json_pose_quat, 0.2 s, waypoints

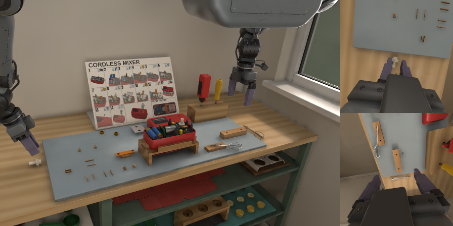R 254 -257 201, 0 0 -100, 100 5 0, 94. L 318 530 73, -1 -36 -93, -100 1 1, 26. Base. Camera -599 491 642, 80 -41 -44, -42 -91 7
{"right": {"position": [0.254, -0.257, 0.201], "rotation": [0.001, -0.690, -0.724, -0.001], "gripper": 0.094}, "left": {"position": [0.318, 0.530, 0.073], "rotation": [0.132, 0.691, -0.699, 0.127], "gripper": 0.026}, "base": [0.000, 0.000, 0.000]}

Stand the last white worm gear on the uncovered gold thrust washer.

{"right": {"rotation": [0.000, -0.691, -0.723, -0.001]}, "left": {"position": [0.321, 0.553, 0.061], "rotation": [0.143, 0.689, -0.696, 0.140]}}
